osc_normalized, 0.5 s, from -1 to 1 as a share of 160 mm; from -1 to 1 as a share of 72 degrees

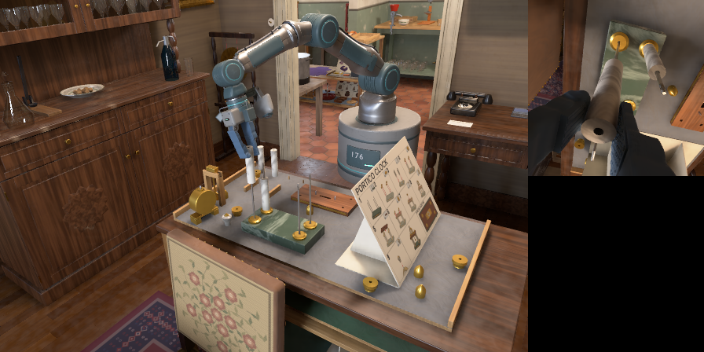R 718 -135 297, 2 30 -95, -100 7 0, 26. Base. Camera 1615 580 796, -71 -54 -45, -58 81 -6

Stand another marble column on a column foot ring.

[0.000, 0.004, -0.443, 0.000, 0.000, 0.000, 0.99, 0.000, 0.000, 0.000]
